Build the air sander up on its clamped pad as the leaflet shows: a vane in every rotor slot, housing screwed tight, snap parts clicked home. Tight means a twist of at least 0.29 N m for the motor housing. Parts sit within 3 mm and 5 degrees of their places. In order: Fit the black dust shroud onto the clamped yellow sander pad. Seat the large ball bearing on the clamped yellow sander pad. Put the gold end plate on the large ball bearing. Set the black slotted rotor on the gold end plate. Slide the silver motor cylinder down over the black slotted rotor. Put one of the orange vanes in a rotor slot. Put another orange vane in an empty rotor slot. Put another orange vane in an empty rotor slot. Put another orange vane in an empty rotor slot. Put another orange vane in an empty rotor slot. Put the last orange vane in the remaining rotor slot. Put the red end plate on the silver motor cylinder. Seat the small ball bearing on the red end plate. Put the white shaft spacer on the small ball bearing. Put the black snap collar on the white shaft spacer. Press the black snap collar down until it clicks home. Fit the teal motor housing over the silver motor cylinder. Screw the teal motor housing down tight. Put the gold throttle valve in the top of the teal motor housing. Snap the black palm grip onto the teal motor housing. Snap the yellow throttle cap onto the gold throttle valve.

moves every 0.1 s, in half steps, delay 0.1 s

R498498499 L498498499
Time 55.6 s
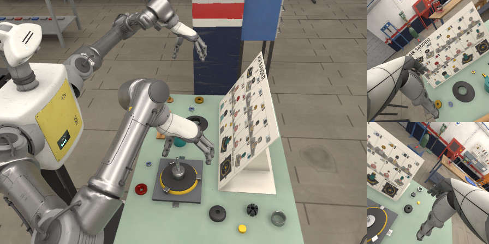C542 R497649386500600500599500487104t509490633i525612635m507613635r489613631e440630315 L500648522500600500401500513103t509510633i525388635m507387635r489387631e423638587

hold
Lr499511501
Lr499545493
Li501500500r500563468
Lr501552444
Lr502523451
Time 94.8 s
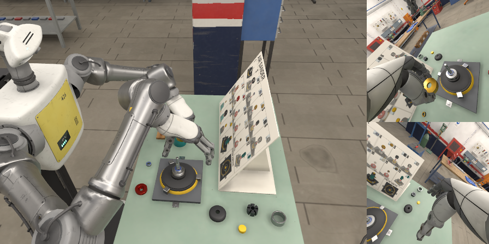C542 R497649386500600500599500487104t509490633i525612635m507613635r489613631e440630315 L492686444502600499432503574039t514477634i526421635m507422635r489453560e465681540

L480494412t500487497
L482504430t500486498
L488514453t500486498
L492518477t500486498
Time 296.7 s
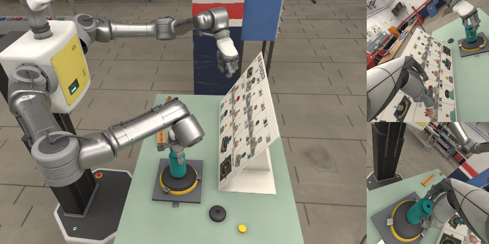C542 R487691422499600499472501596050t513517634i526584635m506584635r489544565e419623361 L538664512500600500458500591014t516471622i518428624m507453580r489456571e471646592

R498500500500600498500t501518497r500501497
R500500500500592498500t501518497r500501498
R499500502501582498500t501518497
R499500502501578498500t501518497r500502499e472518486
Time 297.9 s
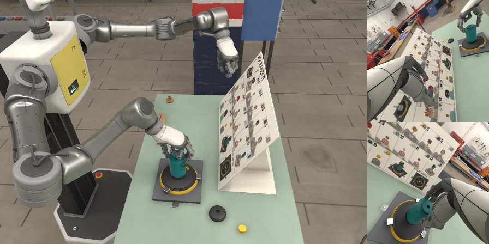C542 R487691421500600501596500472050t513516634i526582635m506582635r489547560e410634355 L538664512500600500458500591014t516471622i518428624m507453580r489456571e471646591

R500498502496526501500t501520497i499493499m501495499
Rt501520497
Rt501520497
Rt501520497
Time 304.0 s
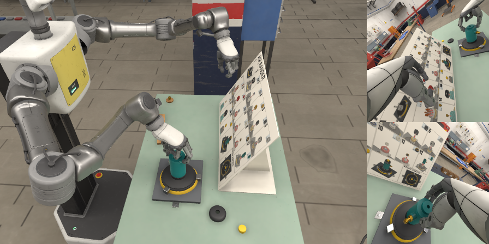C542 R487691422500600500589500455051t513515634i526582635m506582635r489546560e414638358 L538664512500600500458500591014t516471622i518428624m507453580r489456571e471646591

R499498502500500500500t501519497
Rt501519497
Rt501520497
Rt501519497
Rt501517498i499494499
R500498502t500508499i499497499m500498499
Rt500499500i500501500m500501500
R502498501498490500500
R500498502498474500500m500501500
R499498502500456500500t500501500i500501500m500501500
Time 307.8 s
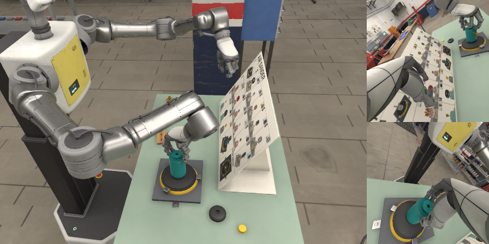C542 R487691422500600500426500567051t513517634i526584636m506584635r489543568e431627369 L539664512500600500458500591014t516471622i518428624m507453580r489456571e471646592

R498498500501602498500t501518497i499490499r500501497
R498498500501602498500t501518497r500501497
R498500500501602498500t501518497r500501497e433470461
R500500500501602498500t501518497
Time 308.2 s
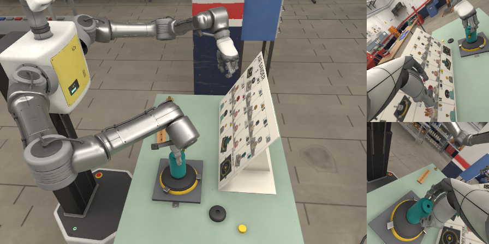C542 R487691422499600499487501599051t513517634i526584635m507584635r489544564e416623359 L538664512500600500458500591014t516471622i518428624m507453580r489456571e471646592

R500500500501594498500t501518497r500501498
R498500500501586498500t501518497
R499500502500582498500t501518497r500502499e469516485
R499500504500584498500t501518497e475560484
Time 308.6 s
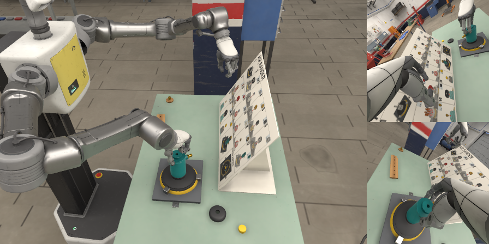C542 R487691422499600499562501579050t513517634i527583635m507583635r489545561e404617353 L538664512500600500458500591014t516471622i518428624m507453580r489456571e471646592

R499500504499588496500t501518497
R499500502499594496500t501519497i498492499m500493499
R500498502500598498500t501519497
R500498502500590498500t501519497
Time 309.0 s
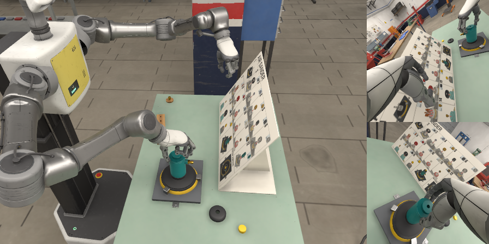C542 R487691422499600500597501525051t513516634i526583635m506583635r489547560e401628351 L538664511500600500458500591014t516471622i518428624m507453580r489456571e471646591

R500500502498576499500t501519497
R502498501496556501500t501519497i499492499
R500498502496538501500t501519497
R500498502498520500500t501520497m500494499
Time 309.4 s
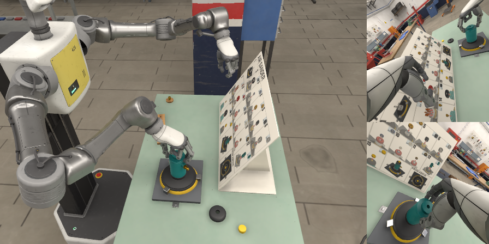C542 R487691422500600501595500469051t513515634i526582635m506582635r489547560e410636356 L538664512500600500458500591014t516471622i518428624m507453580r489456571e471646591

Rt501520497
Rt501520497
R500498502498500500500t501520497
Rt501520497
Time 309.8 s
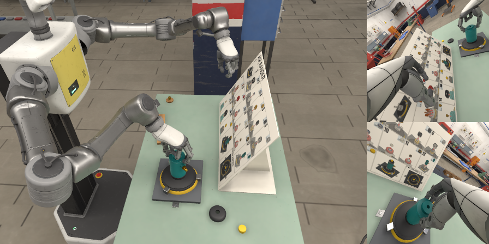C542 R487691422500600501592500460051t513515634i526582635m506582635r489547560e413637357 L538664512500600500458500591014t516471622i518428624m507453580r489456571e471646591

R499498502500500500500t501520497
Rt501520497
Rt501520497
Rt501520497
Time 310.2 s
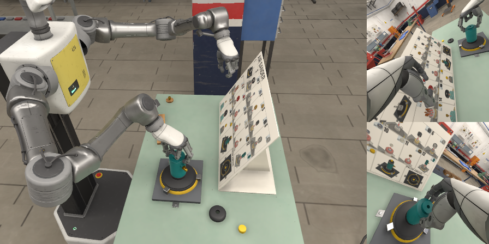C542 R487691422500600501592500460051t513515634i526582635m506582635r489547560e413637357 L538664512500600500458500591014t516471622i518428624m507453580r489456571e471646591

Rt501516498i499494499m500495499
R500498502t500506500i500498500m500498500
R500498502498498500500t500499500i500501500m500501500
R500498502498486500500
R500500502498470500500i500501500m500501500
R498500500500448500500t500501500i500502500m500501500
R496498501500428500500t500499500i500503500m500503500
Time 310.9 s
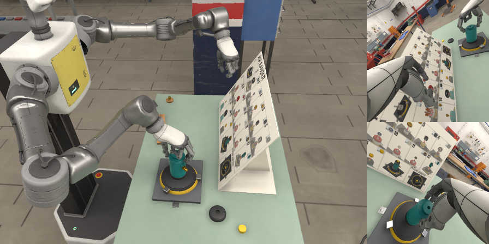C542 R488691422500600500597500475055t512512634i526583635m506584636r489547560e411636356 L539664512500600500458500591014t516471622i518428624m507453580r489456571e471646592

R496498499500412500500t499495500i500507500m500508500r500499503
R496498499500400500500r500497506e463448483 Le501500496
R498498500502400500500t500498500r500497507
R500496500504410499500t500502500m501501500r500498506e503442503
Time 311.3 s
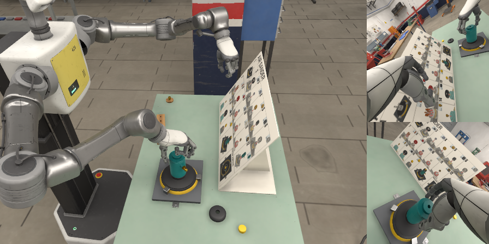C542 R487692422499600498595501532065t512508634i526590636m506590636r489545563e401629351 L538664512500600500458500591014t516471622i518428624m507453580r489456571e471646592

R498496500502416500500r500500505
R498494500500418500500r500500503
R499496502500416502500e544512518
R497494503502408501500
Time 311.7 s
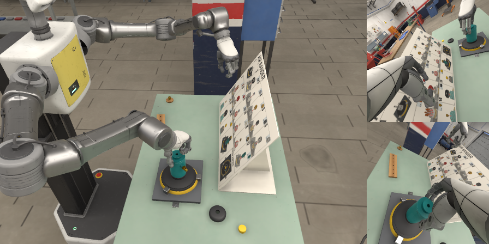C542 R488692421500600498550501587065t512510634i526591635m507591636r489544571e404619353 L538664512500600500458500591014t516471622i518428624m507453580r489456571e471646592

R495496503502398501500
R497496505500392502500
R497496505500392502500e593530557
R497496505499398502500
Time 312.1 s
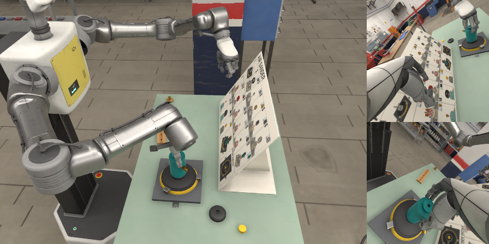C542 R487691421501600500478500597065t512510634i526591635m507591636r489543571e416626359 L538664512500600500458500591014t516471622i518428624m507453580r489456571e471646592

R497496503499410502500i500499500m500499500
R497496503499430502500t501504500i500496500m500496500
R496498501499450502500i500495500m500495500
R496498501499470502500t501504500i500495500m500495500e530500528
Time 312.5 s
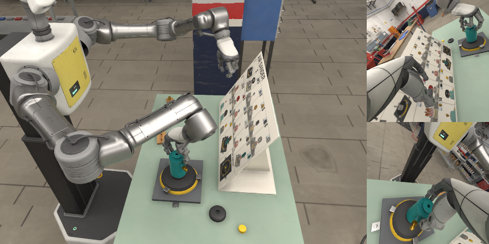C542 R487691422501600501430500571063t512511634i526589635m507590636r489543571e430630369 L539664512500600500458500591014t516471622i518428624m507453580r489456571e471647592

Rt501504500i500495500m500495500
Rt501504500i500501500m500494500
Rt500499500i500501500m500500499
R498498500500504500500t500505500i500497500m500498499
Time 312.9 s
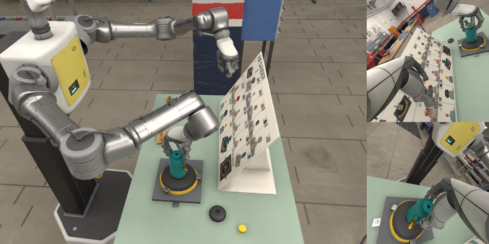C542 R487691422500600500421500562055t513515634i526586636m507585636r489543571e433630371 L538664512500600500458500591014t516471622i518428624m507453580r489456571e471646592

R498498500500512500500t501512498i499493499m500494498r500500497
R498498500500522500500t501518497i499490499m499491498
R498498500500532500500t501517498m499491498r500500497
R498498500500536498500t501517498i499490499m500489498r500500497
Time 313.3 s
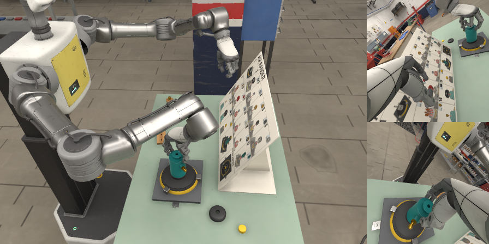C542 R487691422499600500429500571052t513517634i526585635m507585635r489544568e431630370 L538664512500600500458500591014t516471622i518428624m507453580r489456571e471646592

R499498502500536498500t501517498r500500497
R499498502500532500500t501517497r500500497
R498498500500524500500t501517497r500501497
R498498500502514500500t501518497m499491498r500501497
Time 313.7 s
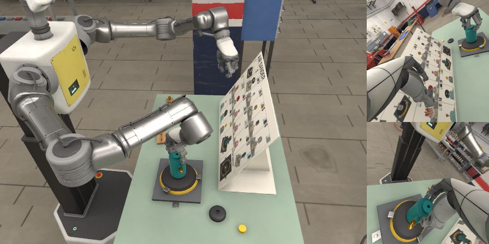C542 R487691422500600500449500586051t513517634i526584635m507585635r489544564e426629366 L538664512500600500458500591014t516471622i518428624m507453580r489456571e471646592

Rt501517497r500501497
Rt501517497r500501498
Rt501517497
Rt501518497m500490498r500502499
R498498500500510500500t502530493i498484497m500485496r500501500
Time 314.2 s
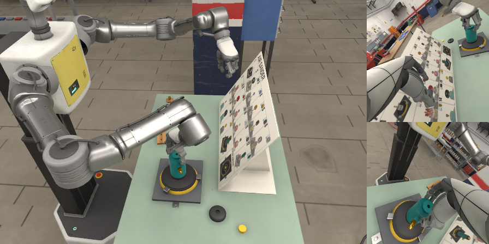C542 R487691422500600500452499588051t513517634i526584636m506585635r489545561e425629365 L538664512500600500458500591014t516471622i518428624m507453580r489456571e471646592

R499498502498522500500t503538490i497480496m500480495e492494492
R499498502500528498500t503538490
R498498500500528498500t503539489i497479496m500479495
R498498500500530500500t503540488m499481494r500500499
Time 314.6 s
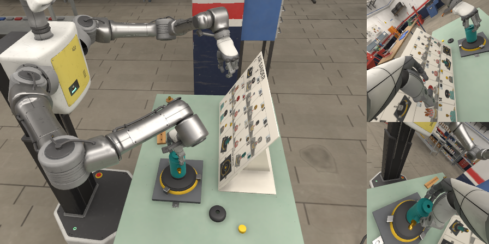C542 R487691422500600500464500593050t513517634i527583635m507583635r489546561e422628363 L538664512500600500458500591014t516471622i518428624m507453580r489456571e471646592

R498498500500530500500t503540488m499480494
R498498500500530500500t503540488
R499498502500532500500t503539488e483492490
R496498501500524500500t503539488
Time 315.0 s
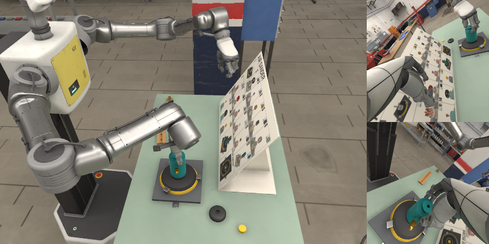C542 R487691422500600500484500599049t513517634i527583636m506583635r489546560e418627360 L539664512500600500458500591014t516471622i518428624m507453580r489456571e471646592

Rt503540488m500482494
Rt503539488i496479495
Rt503539488
Rt503539488
R496498501t503540488
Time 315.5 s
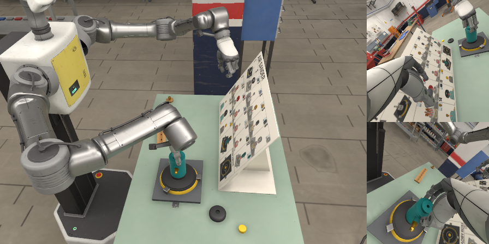C542 R487691422499600500494500600049t513517634i527583635m507582635r489546560e416626358 L539664512500600500458500591014t516471622i518428624m507453580r489456571e471646592

Rt503540488
Rt503539488
Rt503536490i497481496m500484495
Rt501517498i498492499m500493499
R496500501t500499500i500501500m499500500
Rm500501500
R496498501i500501500
Rt500501500
R498496500t500499500i500502500m500501500
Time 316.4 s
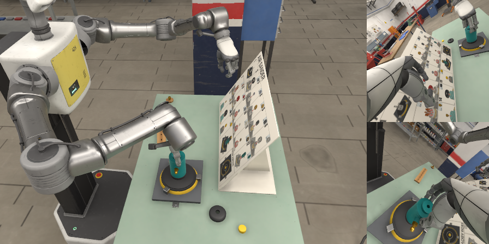C542 R487691422499600500494500600054t513515634i527585636m507584636r489546560e416626358 L538664512500600500458500591014t516471622i518428624m507453580r489456571e471646592

R496488501t499495500i500506500m500505500r500499502
R496478501500500498500t499493500i499509500m500510500r500499505
R499470502t499492500i499509500m500511500r500497507
R499468502i499507500r500498507
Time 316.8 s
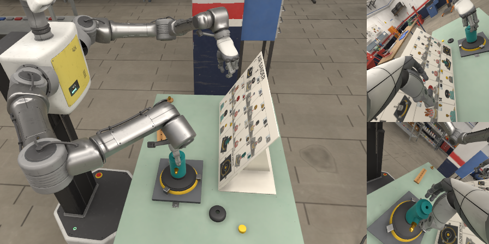C542 R487688422500600500495500600067t512509634i527592636m507592636r489545564e415625358 L538664512500600500458500591014t516471622i518428624m507453580r489456571e471646592

R499478502i499503500m500502500r500499506
R498490500i499500500
Ri500499500
Rr500500501
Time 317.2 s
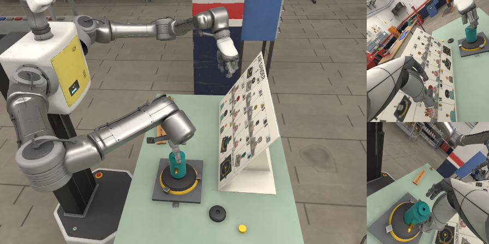C542 R487685422500600500495500600075t511505634i525597636m507596636r489543571e415623358 L538664512500600500458500591014t516471622i518428624m507453580r489456571e471646592

hold
Ri499501500m500498499
Rt499496500i497506500m499482493
Rt499490500i494512500m498462477
R499498502t498487499i493513499m499459458
Rt498489499i494509499m501472459
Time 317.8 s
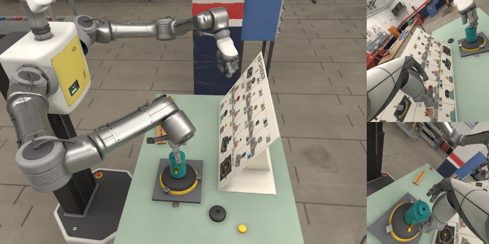C542 R487685422500600500495500600072t510501634i522603636m505574626r489543571e415623358 L538664512500600500458500591014t516471622i518428624m507453580r489456571e471646592

hold
Rm501497491
Rm500499494
Rt500503501i499499501m500500495
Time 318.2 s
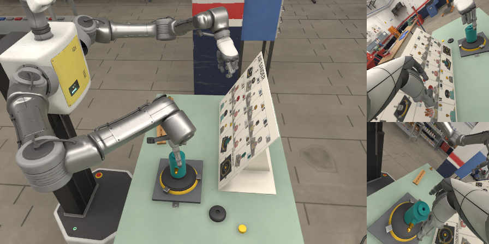C542 R487685422500600500495500600073t509490633i517611635m506547586r489543571e415623358 L538664512500600500458500591014t516471622i518428624m507453580r489456571e471646592

R497486505t501506501i500495501
R496470509t502509501i500492501
R495464528500502500500t502510500i500491500e510480508
R492468551500504500500t502509500i500490500
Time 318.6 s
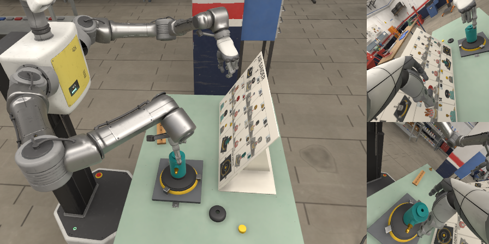C542 R487682422500600500495500600064t510496634i516606636m506547581r489543571e415622358 L539664512500600500458500591014t516471622i518428624m507453580r489456571e471646592

R490480577500508500500t502509498i500490497
R487494596500512500500t502510495i500490494
R487506604500514500500t503510492i500490492
R488514608502514500500t503510490i500491491e542506529
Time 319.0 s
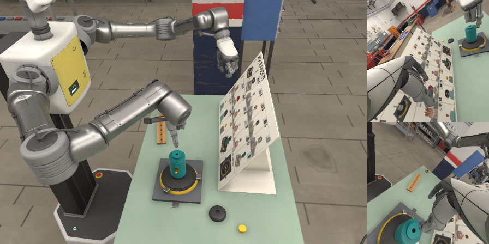C542 R486678437500600499500501600043t512509632i516591633m506547581r489543571e419619361 L538664512500600500458500591014t516471622i518428624m507453580r489456571e471646592

R488520606502516500500t502509493i500491494e548506535
R485522605501518498500t502509496i501491497e549508539
R485524605501518498500t501507499i501490499
R485524605501520498500i501495500
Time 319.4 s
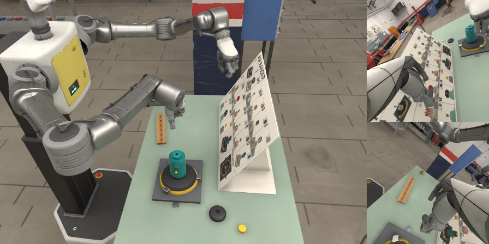C542 R484681457499600499510501599027t515520623i517580624m506547581r489543571e429620368 L538664512500600500458500591014t516471622i518428624m507453580r489456571e471646592

R487524604501520498500t501503500i501495500
R487524604501520498500t500504500i500497500
R487526604502520500500
R486526607502520500500t500501500
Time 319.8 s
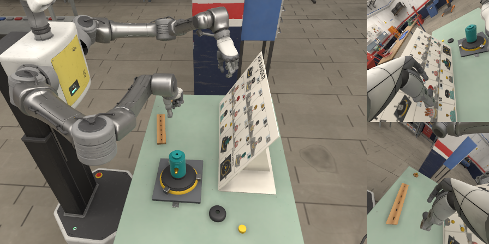C542 R482687480499600499525501597017t516526622i518572624m506547581r489543571e440625379 L538664512500600500458500591014t516471622i518428624m507453580r489456571e471646592

R485526605501522498500t500506498i501492497m500500498r500500499
R487526604501522498500t500502500i500499500m500501500r500500501
R487526604501520498500i500502501r500500501
R487526604501518498500
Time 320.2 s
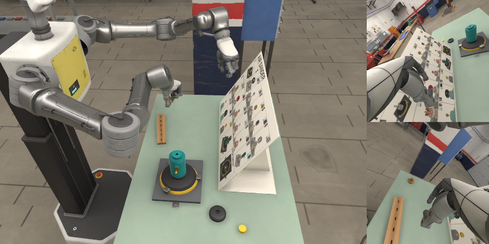C542 R479692502499600499539501592010t517531621i518567622m507547579r489543571e451636396 L539664512500600500458500591014t516471622i518428624m507453580r489456571e471646592

R487526602501518498500i500501500
R487526602501518498500r500500499
R489530602501516498500e516542605
R488536600500514498500
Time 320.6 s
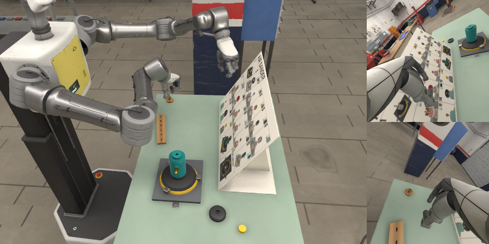C542 R477699528499600500553501585012t516530622i518571624m507548580r489543572e458647417 L539664512500600500458500591014t516471622i518428624m507453580r489456571e471646592

R489540587500512498500
R489540571501510498500
R493536547501506498500
R496532524
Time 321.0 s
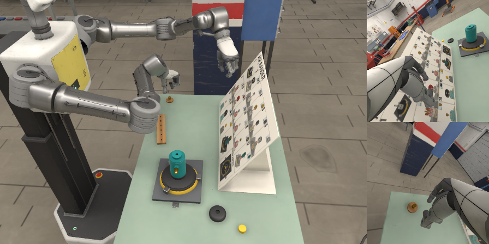C542 R475706545499600499559501580012t516530622i518571623m507548580r489543571e459655438 L539664512500600500458500591014t516471622i518428624m507453580r489456571e471646592

R498520509501502498500
R498508500
hold
hold
